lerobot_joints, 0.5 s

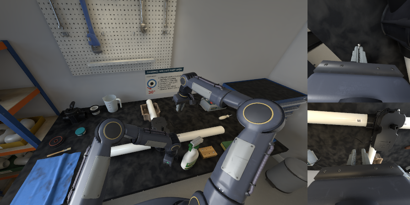R joints 27 28 38 74 -38 79 4, 543 -307 283, 14 2 -99, -13 99 0, 17. L joints -30 73 33 86 -56 59 -38, 342 -186 30, 0 0 -100, 79 -61 0, 2. Torso joints 575. Base. Camera 58 -22 743, 78 -18 -61, -23 -97 0
{"right_j1.pos": 26.8, "right_j2.pos": 28.3, "right_j3.pos": 37.9, "right_j4.pos": 73.9, "right_j5.pos": -37.5, "right_j6.pos": 78.9, "right_j7.pos": 3.9, "right_grip.pos": 15, "left_j1.pos": -30.3, "left_j2.pos": 72.9, "left_j3.pos": 32.7, "left_j4.pos": 85.5, "left_j5.pos": -55.5, "left_j6.pos": 58.7, "left_j7.pos": -37.9, "left_grip.pos": 2, "t1.pos": 575.2, "forward.pos": 0.0, "left.pos": 0.0, "turn_left.pos": 0.0}

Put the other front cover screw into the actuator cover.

{"right_j1.pos": 25.6, "right_j2.pos": 25.9, "right_j3.pos": 38.3, "right_j4.pos": 77.7, "right_j5.pos": -36.6, "right_j6.pos": 78.2, "right_j7.pos": 6.8, "right_grip.pos": 15, "left_j1.pos": -27.8, "left_j2.pos": 65.7, "left_j3.pos": 34.1, "left_j4.pos": 93.5, "left_j5.pos": -54.1, "left_j6.pos": 58.7, "left_j7.pos": -36.8, "left_grip.pos": 0, "t1.pos": 575.3, "forward.pos": 0.0, "left.pos": 0.0, "turn_left.pos": 0.0}
